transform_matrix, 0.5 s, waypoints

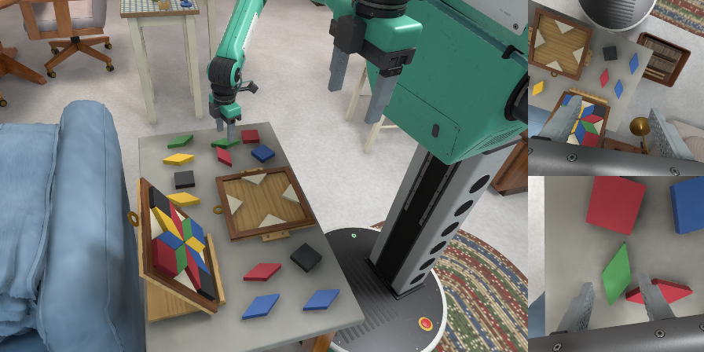R 399 -432 51, 0 -1 -100, -17 99 -1, 53. L 391 78 464, 0 -1 -100, 0 100 -1, 79. Camera 712 411 724, -35 -63 -69, -90 44 5
right matrix: -0.985 -0.171 0.004 0.399 -0.171 0.985 -0.011 -0.432 -0.002 -0.012 -1.000 0.051; gripper: 0.053
left matrix: -1.000 -0.001 0.003 0.391 -0.001 1.000 -0.010 0.078 -0.003 -0.010 -1.000 0.464; gripper: 0.079

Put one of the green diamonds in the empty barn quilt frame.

right matrix: -0.985 -0.171 0.004 0.401 -0.171 0.985 -0.012 -0.430 -0.002 -0.012 -1.000 0.024
